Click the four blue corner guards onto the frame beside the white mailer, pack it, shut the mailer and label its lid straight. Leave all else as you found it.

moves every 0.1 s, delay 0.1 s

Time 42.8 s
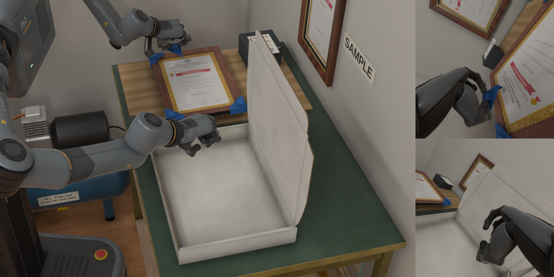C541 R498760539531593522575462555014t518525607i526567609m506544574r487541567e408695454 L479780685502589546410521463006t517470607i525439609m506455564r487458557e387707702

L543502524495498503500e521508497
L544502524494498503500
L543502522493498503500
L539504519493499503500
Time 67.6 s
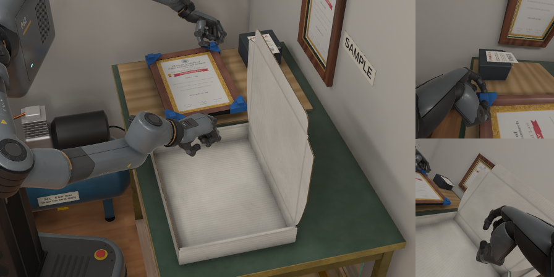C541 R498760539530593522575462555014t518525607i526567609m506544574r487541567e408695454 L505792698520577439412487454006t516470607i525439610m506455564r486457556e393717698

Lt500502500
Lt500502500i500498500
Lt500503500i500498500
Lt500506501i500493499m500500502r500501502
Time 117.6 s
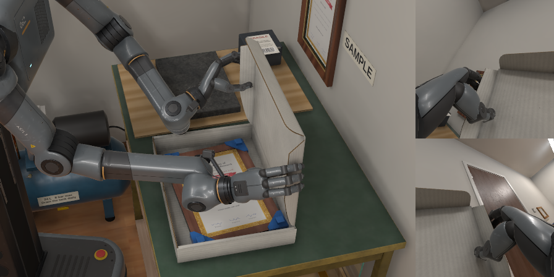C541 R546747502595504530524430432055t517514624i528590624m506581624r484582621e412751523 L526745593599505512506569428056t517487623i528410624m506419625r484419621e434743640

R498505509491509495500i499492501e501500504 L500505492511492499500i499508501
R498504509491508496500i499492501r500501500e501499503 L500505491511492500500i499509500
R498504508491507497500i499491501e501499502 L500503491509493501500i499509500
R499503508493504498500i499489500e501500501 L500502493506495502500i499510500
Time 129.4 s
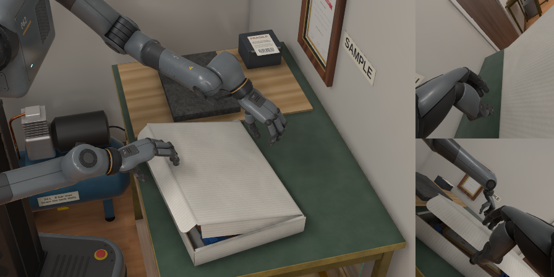C541 R467773534544586525575450543070t517504624i527590624m506590624r484590621e356727466 L543779566521597510417513555029t517476624i526430625m506430625r485430621e444734628

L524518489508493491500
L514521493505495494500
L505524495503498496500
L498525497
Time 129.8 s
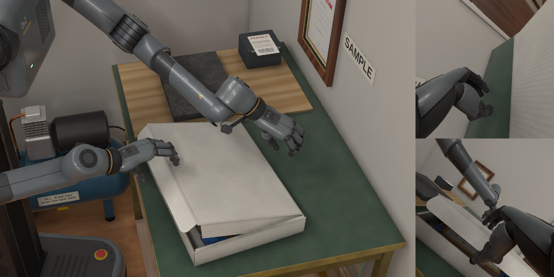C541 R467773534544586525575450543070t517504624i527590624m506590624r484590621e356727466 L553786563529593522413516547030t517476624i526430625m506430625r485430621e447728615

L494520498500500499500
L493514498
L493509498
L494505497
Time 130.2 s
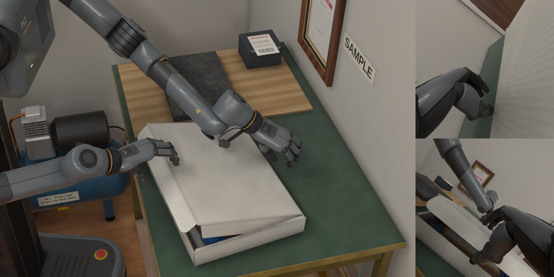C541 R467773534544586525575450543070t517504624i527590624m506590624r484590621e356727466 L551794562531592523413517547030t517476624i526430625m506430625r485430621e445730613

L496502498
L496502499
Lt502502500
Lt502503500
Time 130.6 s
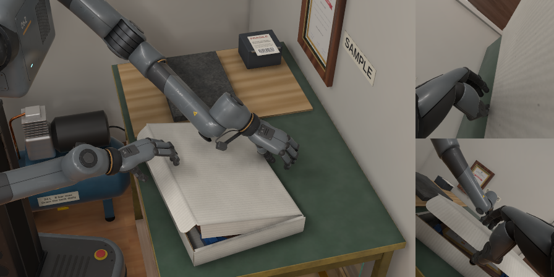C541 R467773535544586525575450543070t517504624i527590624m506590624r484590621e356727466 L549794561531592523413517547028t515474623i526430625m506430625r485430621e445730614

hold
Lt502505501
Lt503505501
hold
R499500499 Lt503504500
hold
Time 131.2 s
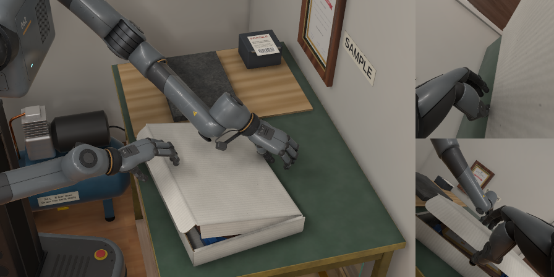C541 R467773534544586525575450543070t517504624i527590624m506590624r484590621e356727466 L549794561530593523413517547029t516476624i526430625m506430625r485430621e445730614

hold
R500500500
hold
hold
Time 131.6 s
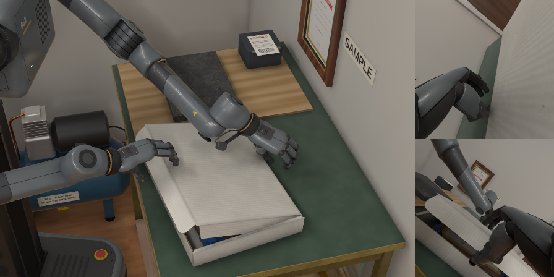C541 R467773534544586525575450543070t517504624i527590624m506590624r484590621e356727466 L549794561530593523413517547031t517477623i526430625m506430625r485430621e445730614

hold
hold
hold
Lt501501501
R501501501 Lt501500501
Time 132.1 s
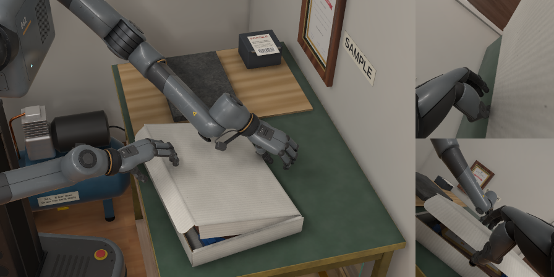C541 R467773534544586525575450543070t517504624i527590624m506590624r484590621e356727466 L549795561530593523413517547032t518478623i526430625m506430625r485430621e445731614

R503504502499500502500 L498501499
R506508502498500504500 L496500499
R508511503497500505500 L496500499500499500500t501500500
R509510504497499505500 L497500500
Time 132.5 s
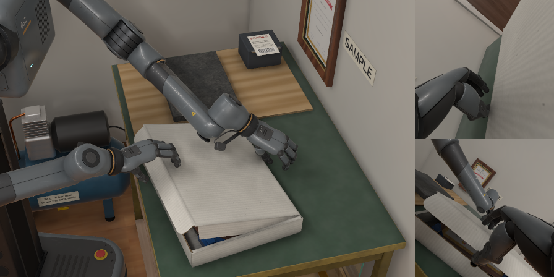C541 R469776535541589523577453544070t517504624i527590624m506590624r484590621e362727463 L548795561530593523413517547030t517477624i526430625m506430625r485430621e444731615

R509507504498499505500
R508506503i500500501
R509505503 Lt501502500
R510504504500500500500t500505501i500499501
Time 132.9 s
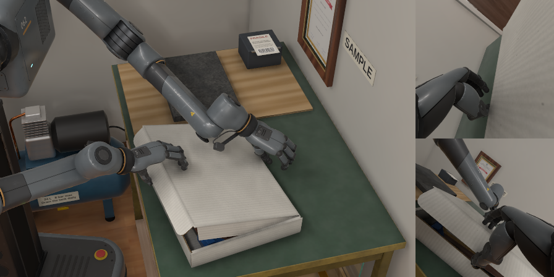C541 R472778536536591521579458546076t517499623i528591625m506591624r484590621e369726462 L548795561530593523413517546028t517475624i526430625m506430625r485430621e444732615

R511504505t500508501i500496500r500496500 Lt501504500
R512504505t500517501i499493500m500497500r500495500 L500501499
R513503505499500501500t500526501i499490500m500495500 Lt501505500
R513503505498500503500t500529500i499490500m500495500
